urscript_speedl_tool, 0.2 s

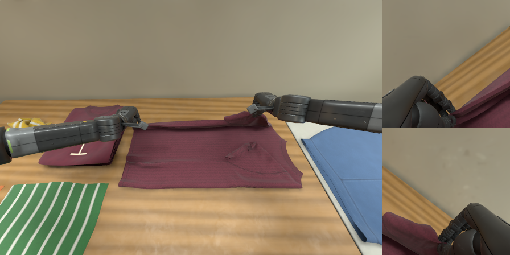R 260 444 474, 0 96 28, -3 -28 96, 0, tips 14 36 125, 20 50 126, 5 49 127, -12 47 122, -28 49 109. L -244 514 481, 0 95 32, 1 32 -95, 0, tips 16 -36 125, 23 -51 126, 4 -50 126, -12 -47 122, -28 -49 109. Base. Head 0 46. Camera 1371, 0 75 66, 100 0 0

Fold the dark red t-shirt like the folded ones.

speedl(in_tool([0.005, -0.111, -0.022, -0.15, 0.06, -0.07]), a=5) # right
rq_move(255) # right
set_thumb([0.000, 0.000, 0.000]) # right
set_index([0.000, 0.000, 0.000]) # right
set_middle([0.000, 0.000, 0.000]) # right
set_ring([0.000, 0.000, 0.000]) # right
set_little([0.000, 0.000, 0.000]) # right
speedl(in_tool([0.000, 0.033, -0.011, 0.18, 0.00, 0.00]), a=5) # left
rq_move(255) # left
set_thumb([0.000, 0.000, 0.000]) # left
set_index([0.000, 0.000, 0.000]) # left
set_middle([0.000, 0.000, 0.000]) # left
set_ring([0.000, 0.000, 0.000]) # left
set_little([0.000, 0.000, 0.000]) # left
set_base([0.000, 0.000, 0.00])
set_head([0.00, 0.00])
